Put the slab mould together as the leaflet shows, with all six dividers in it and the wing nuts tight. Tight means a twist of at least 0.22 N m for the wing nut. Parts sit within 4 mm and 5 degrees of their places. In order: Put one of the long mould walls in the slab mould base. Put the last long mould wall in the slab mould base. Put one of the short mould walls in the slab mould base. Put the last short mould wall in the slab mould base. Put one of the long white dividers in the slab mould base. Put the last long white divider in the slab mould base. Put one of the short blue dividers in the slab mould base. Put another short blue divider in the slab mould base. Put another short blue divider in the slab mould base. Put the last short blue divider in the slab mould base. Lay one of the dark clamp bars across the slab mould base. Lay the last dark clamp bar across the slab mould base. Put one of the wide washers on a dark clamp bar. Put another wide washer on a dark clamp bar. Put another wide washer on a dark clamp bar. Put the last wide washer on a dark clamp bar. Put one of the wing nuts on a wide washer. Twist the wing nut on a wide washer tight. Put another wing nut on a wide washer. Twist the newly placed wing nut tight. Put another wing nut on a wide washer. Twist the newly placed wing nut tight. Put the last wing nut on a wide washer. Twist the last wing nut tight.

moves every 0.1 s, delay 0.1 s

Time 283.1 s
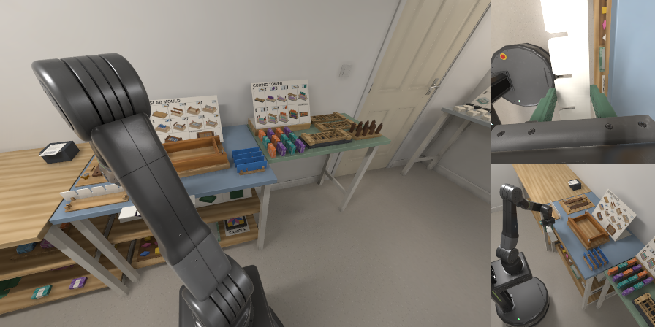C538 R409648371500600499476501597051e443524319

R494510535
R495511529
R497511521
R498509511
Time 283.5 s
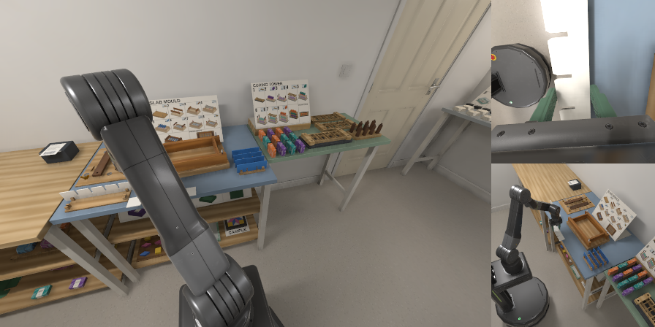C538 R406653384500600499476501597051e439529327

R500507504
R501504500
hold
hold
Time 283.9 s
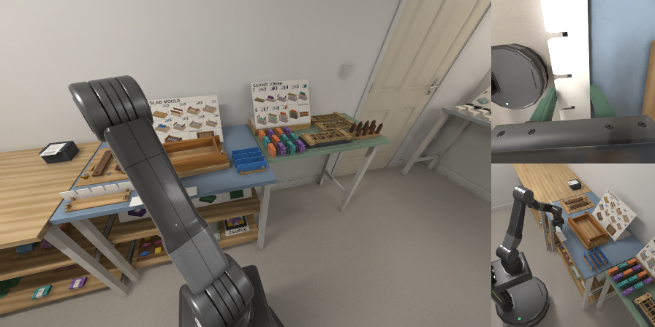C538 R406657387500600500476500597051e437532331

hold
hold
hold
R501498499
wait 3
R501500499
R501503499
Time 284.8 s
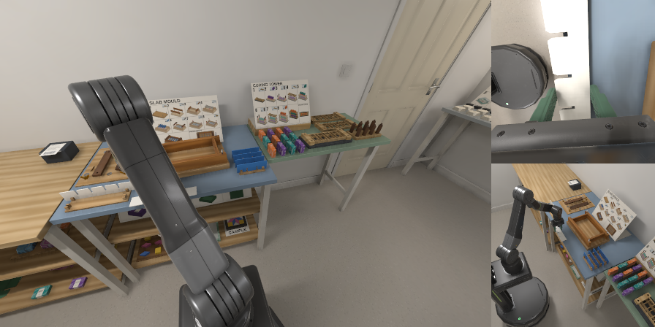C538 R406656387500600500476500597051e437531330

R501504499
R501504499
R501505499
R501505499
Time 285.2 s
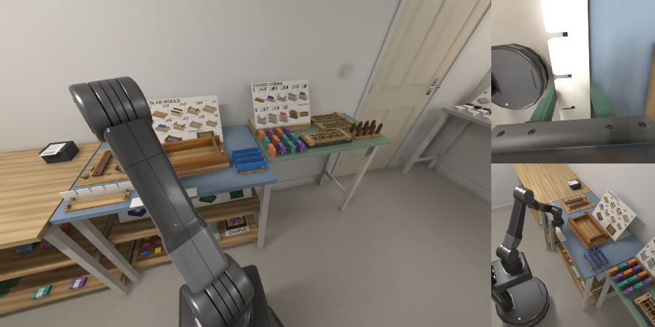C538 R406658387500600500476500597051e436532331

hold
hold
hold
hold
R501500499500500500510
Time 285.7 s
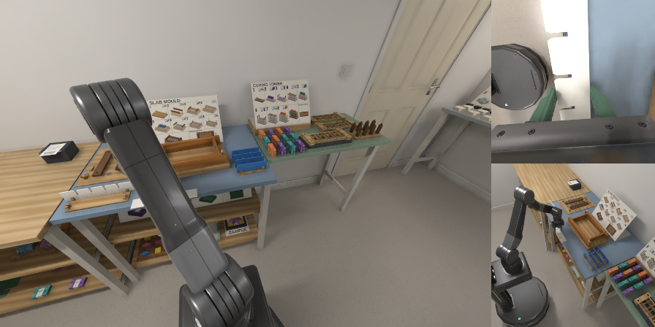C538 R406660387500600500476500597051e436533332

R501500499500500500509
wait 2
R501499500
hold
R501495500
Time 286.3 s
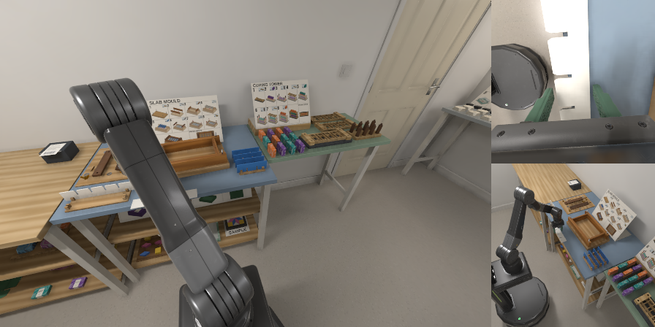C538 R406660387500600500476500597060e436533332

R501487499
R501477498501500501464
R501468497504500501500
R502469494508500502500
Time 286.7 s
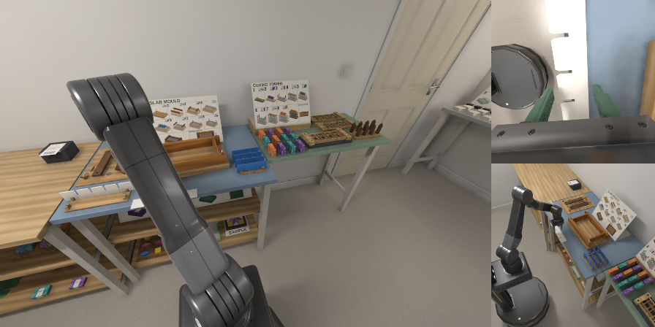C538 R406653386500600501476499597060e438530329

R504483491513500503500
R504496490517500504500
R504500489518500504500
R504499490517500504500
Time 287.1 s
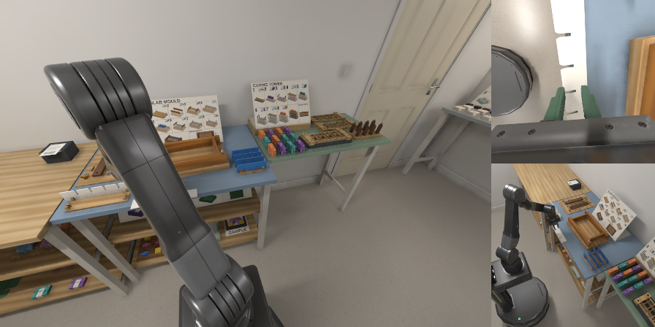C538 R407647383495597522477477595024e444523319

R503499491514499504500
R503499492513500504500
R502498494512500503500
R501499493510500503500
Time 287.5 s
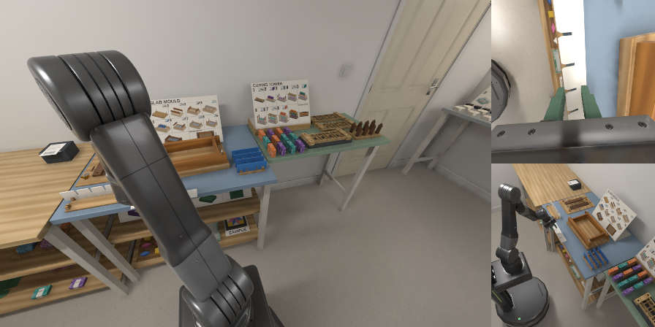C538 R408646379490590543478456587024e447520313

R502500493509500503500
R502500493508499503500
R503500493510500503500
R503500493512500503500
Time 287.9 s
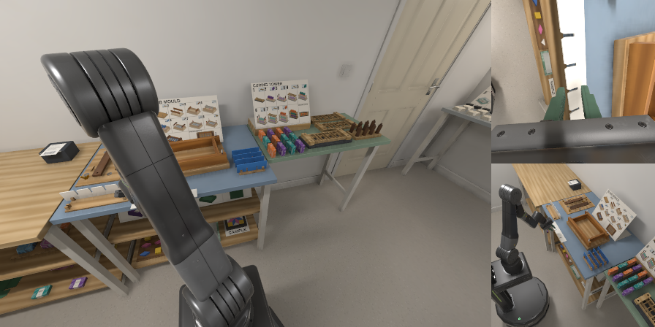C538 R409647376487581557480442579024e450520315

R502500492513499504500
R501502494515499505500
R501505497517500505500
R500507499517500505500
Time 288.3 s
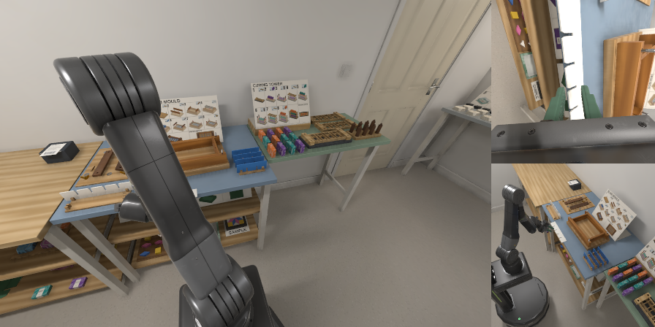C538 R409647373483568571483427566024e448521318

R499509500517499505500
R499510501517499505500
R500511501518500505500
R500510501518500505500
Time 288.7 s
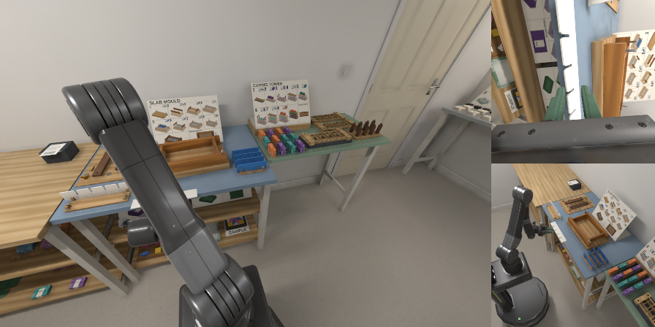C538 R409652373478546586489411544024e434532330

R500510501518500505500
R501510501518500505500
R501510500518501504500
R502508500516501503500
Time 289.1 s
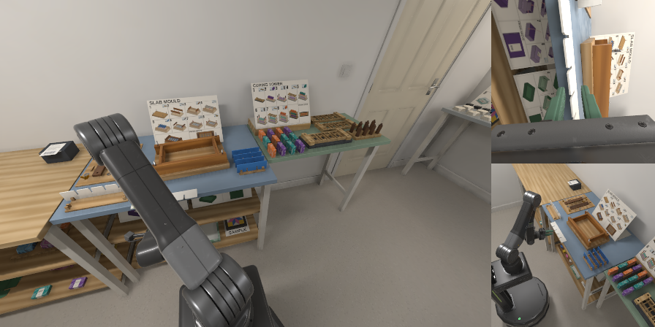C538 R409656374476520595496402519024e417555343

R501507499513500503500
R502505500510500503500
R502503499506500501500
R501501499503501500500
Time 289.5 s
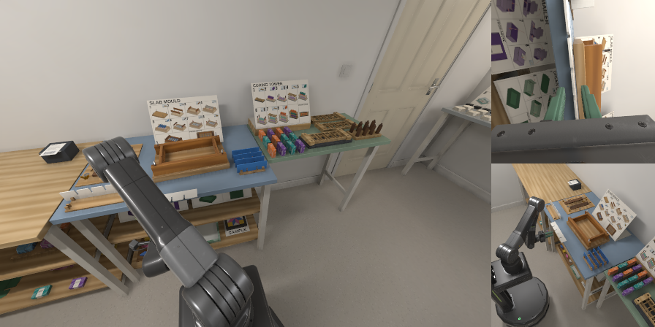C538 R409659373475502597500400502024e407574348

hold
R501499500
hold
hold
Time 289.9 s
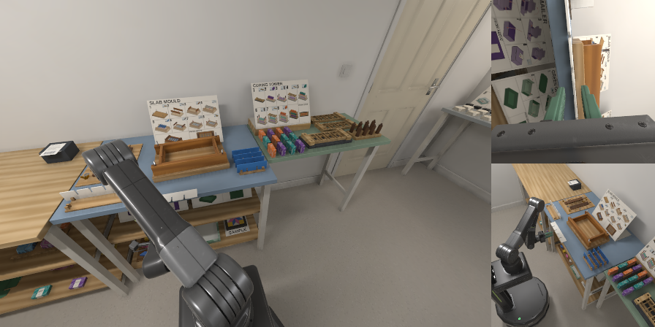C538 R409660373476500597500400500024e406576348

hold
R500499506
R498499512
R498499515
R497499515
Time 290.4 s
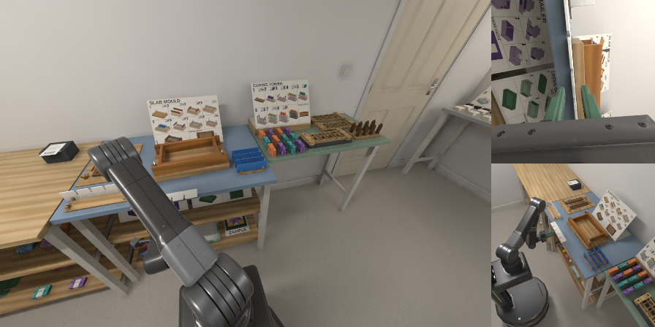C538 R408659377476500597499400500024e408575350

R497499514501500501500
R498499511
R499499509
R499499507
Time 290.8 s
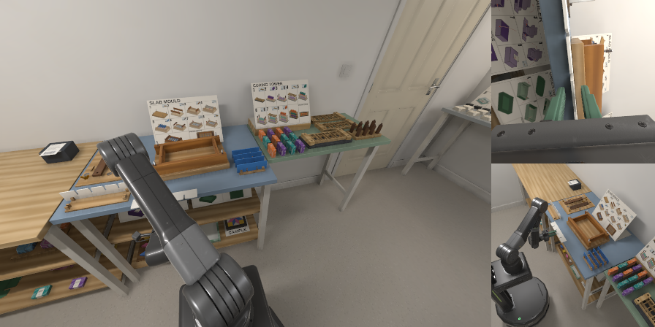C538 R407659383476499597500400499024e412574353

hold
R501499501
R501499500500500500476
R501499499
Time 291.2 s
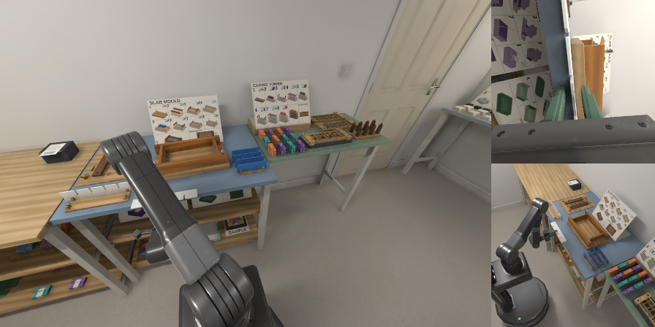C538 R406659385476499597500400499024e414573355

hold
hold
hold
hold
R502491496
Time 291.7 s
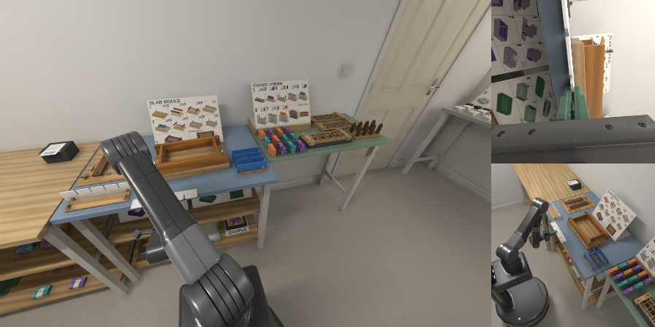C538 R406659385476499597500400499003e414573355

R503483493499500500500
R503477490495500499500
R503475490492500498500
R503479493488500497500
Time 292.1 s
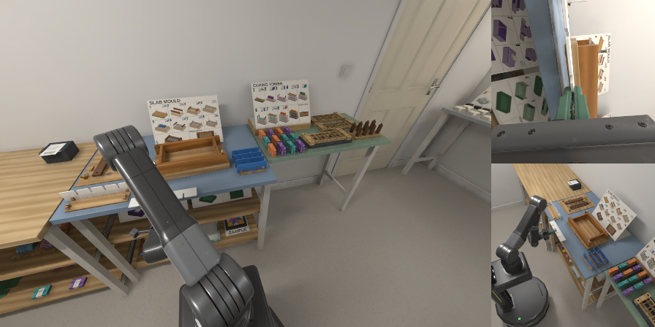C538 R407653382476503597499400503003e416564350

R502486496484500496500
R502489497483500496500
R502489496483500496500
R502489496483500495500
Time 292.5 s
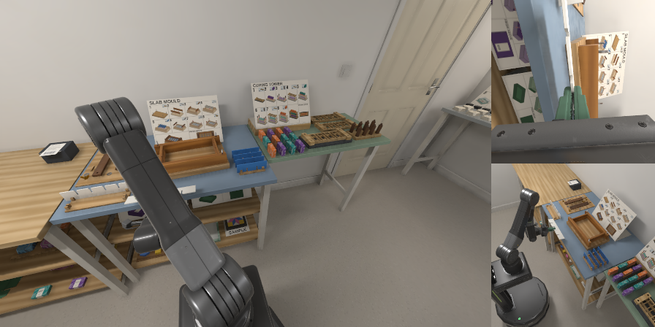C538 R407646380477525594494403524003e428542338

R502489496482500495500
R502488496482500496500
R502488495483500496500
R502489495483500495500
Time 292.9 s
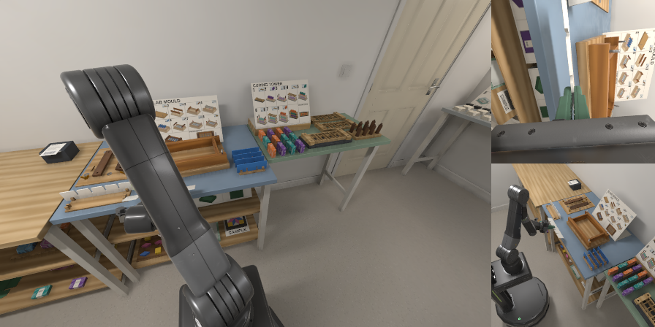C538 R408642379480551584488414549003e444524323

R501488497483500496500
R501488499485500497500
R500489502488500497500
R500490503489500497500
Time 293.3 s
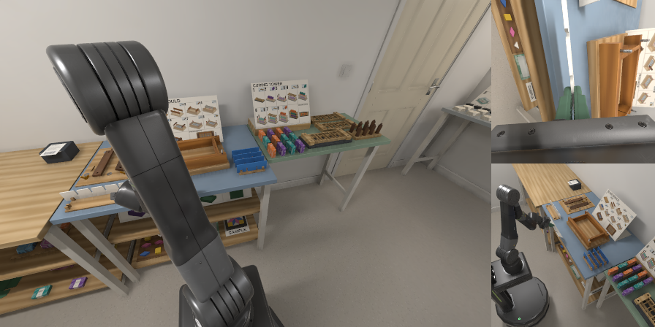C538 R408637378483571568483429569003e455517311

R500489504491501497500
R500490504491501497500
R501491505491500497500
R501490505490500497500
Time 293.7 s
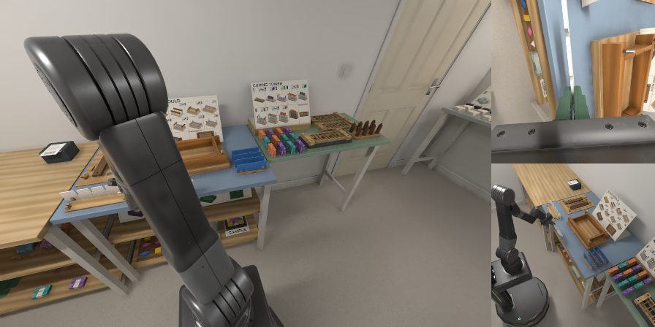C538 R408632379486581557481442579003e457515305

R500487505488501496500
R499485505485501495500
R499484506483500495500
R499483506482500495500
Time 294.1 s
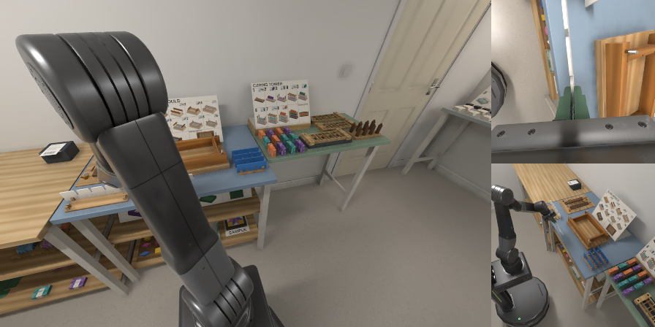C538 R407626382490591541479458588003e457515304

R499481507482500495500
R499481507483500496500
R500483506485500496500
R500486505487500497500
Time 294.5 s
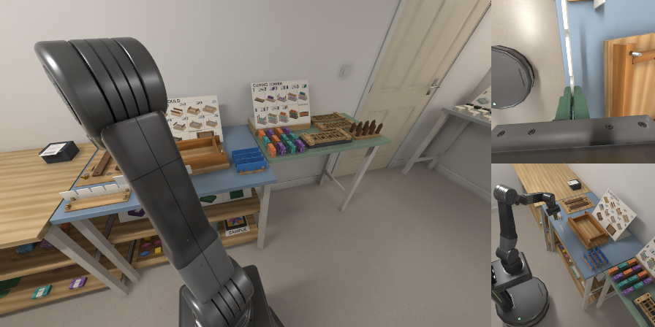C538 R406618385496599515476484596003e455517309

R501490504491500498500
R501493502495500498500
R501496501497500499500
hold
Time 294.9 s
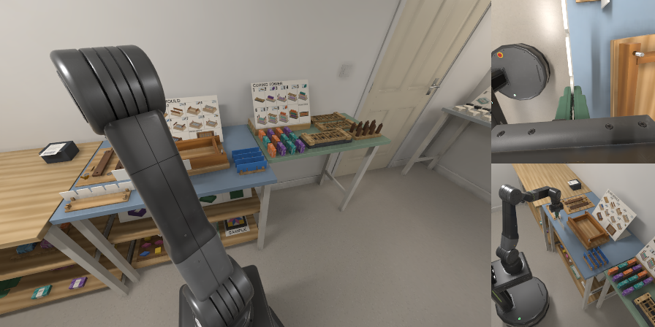C538 R406614387500600501476499597003e452519314

hold
hold
B501502500
B505507500
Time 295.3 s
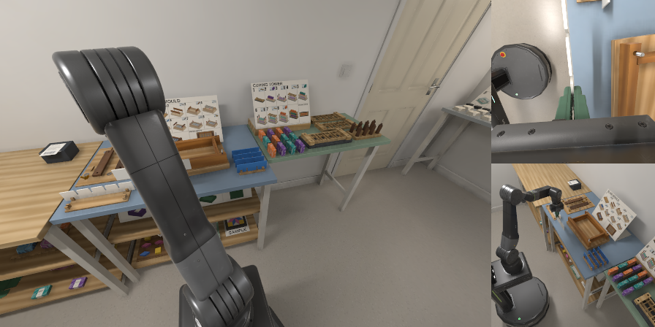C538 R406614387500600500476500597003e452519315

B511514500
B517522499
R499500500 B522529499
B526535499
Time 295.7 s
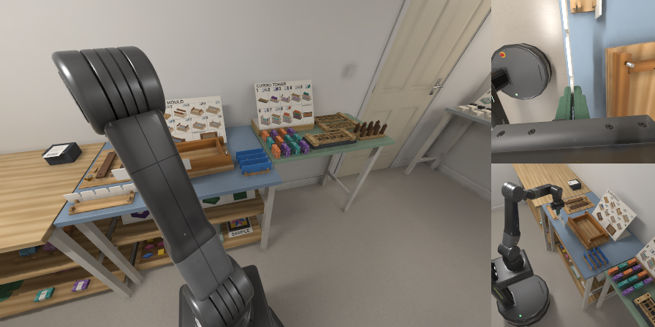C538 R405614387500600500476500597003e453519315

B530541499
B533545499
B536549499
B539552499
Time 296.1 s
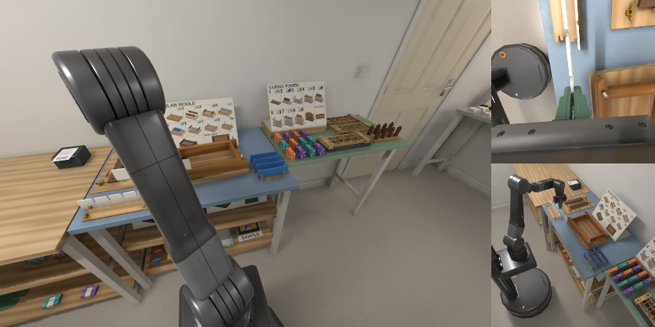C538 R406614387500600500476500597003e455519314

B540554499
B540554499
B540553499
B539552499
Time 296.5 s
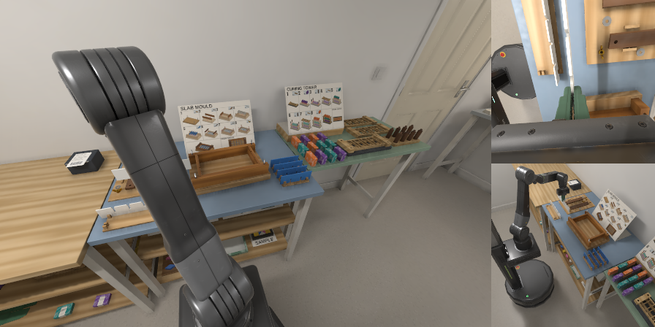C538 R406614387500600500476500597003e455519314

B537550499
B534547499
B531542499
B527536499
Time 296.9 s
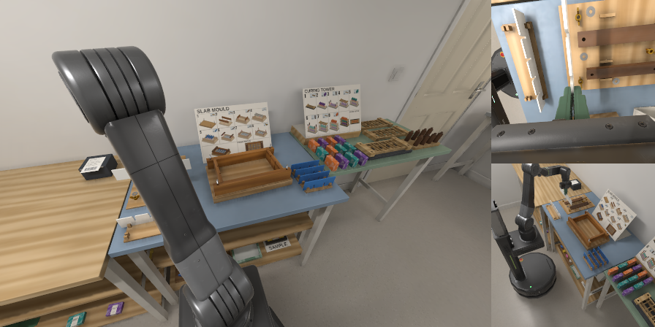C538 R406614387500600500476500597003e455519314

B523530499
B518524500
B512516500
B506509500
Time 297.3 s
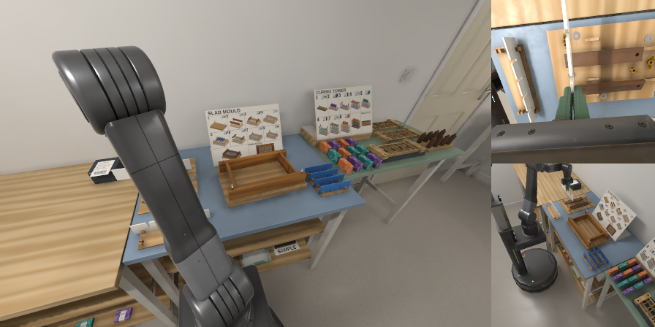C538 R406614387500600500476500597003e453519315

hold
hold
hold
hold
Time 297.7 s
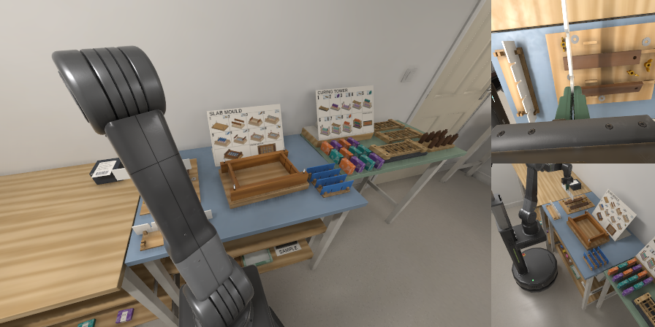C538 R406614387500600500476500597003e452519315

R501491499
R504482500
R518481504
R533486509
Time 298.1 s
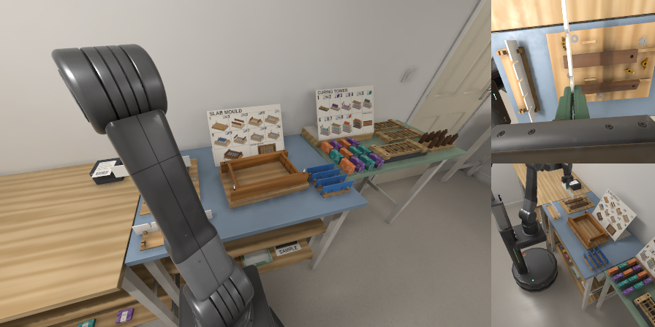C538 R409608388500600500475500597003e455518314

R544490513500499500500
R549495515
R551498515
R551498515
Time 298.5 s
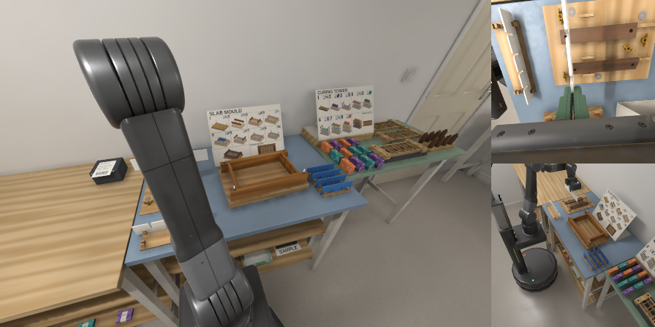C538 R429606394499600500475500597003e462516313

R551499515500499499500
R551499515
R551499516501499500500
R551499516501499500500
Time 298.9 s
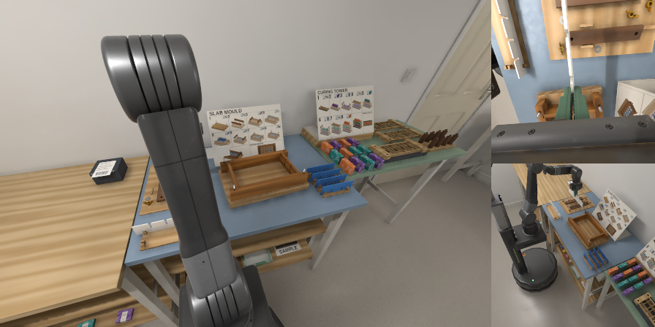C538 R449606400500600499473500596003e467516315

R551499515
R550499515500499499500
R550499515
R551500515
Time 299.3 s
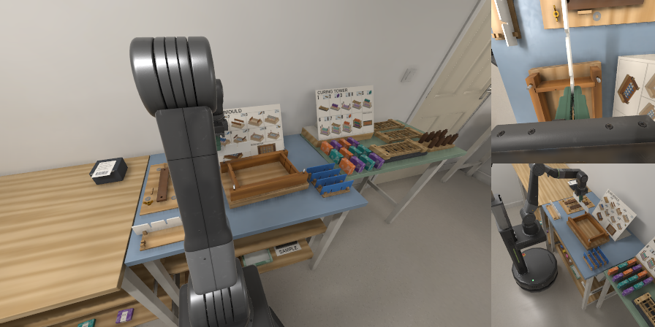C538 R474606408499600500472500596003e474517321

R551500514500499500500
R550502515
R549506515
R548511514501499499500
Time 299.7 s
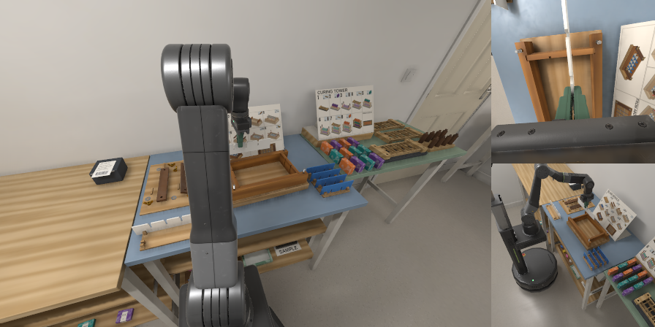C538 R494607414499600499471500596003e479519326

R544519513
R538528511
R527533507
R515533504
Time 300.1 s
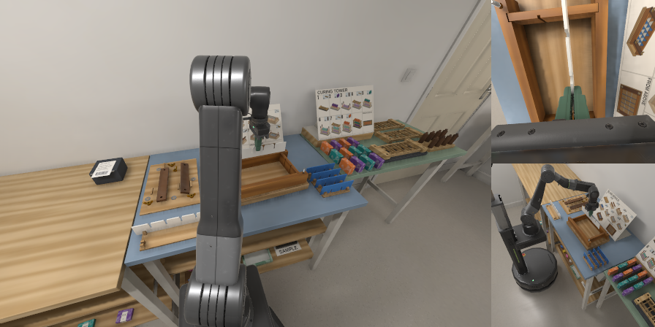C538 R512617420499600500470500595003e486524336

R506526501
R501516500
R499507499
R499501498
